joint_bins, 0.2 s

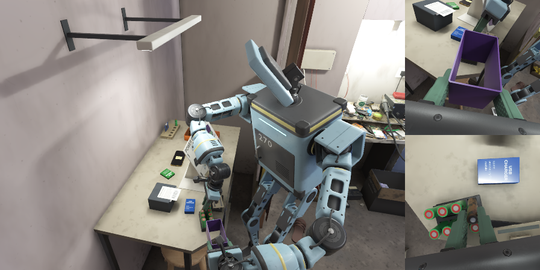R joints 106 9 -115 99 70 -72 117, 455 -21 78, 29 -10 -95, -36 -93 -1, 17. L joints 81 38 -73 55 -46 87 -100, 530 207 143, -27 -82 -50, -95 32 -1, 59. Torso joints 488. Base. Camera 833 641 973, -40 -73 -55, -87 49 -1

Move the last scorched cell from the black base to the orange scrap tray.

130 129 129 130 130 127 128 20 128 128 128 128 128 128 128 116 128 128 128 128
